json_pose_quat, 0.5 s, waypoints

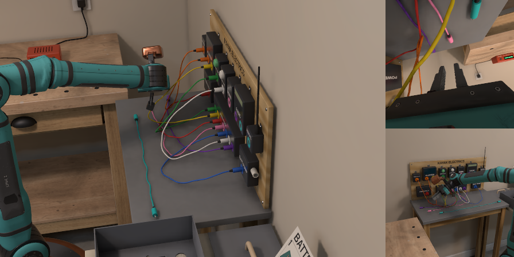R 462 493 108, -13 81 -58, -99 -16 -1, 22. Camera 698 -1391 1088, -4 85 -52, 100 3 -3
{"arm": {"position": [0.462, 0.493, 0.108], "rotation": [0.299, -0.678, 0.573, 0.349], "gripper": 0.022}}

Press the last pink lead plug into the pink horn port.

{"arm": {"position": [0.447, 0.512, 0.042], "rotation": [0.279, -0.706, 0.536, 0.369]}}
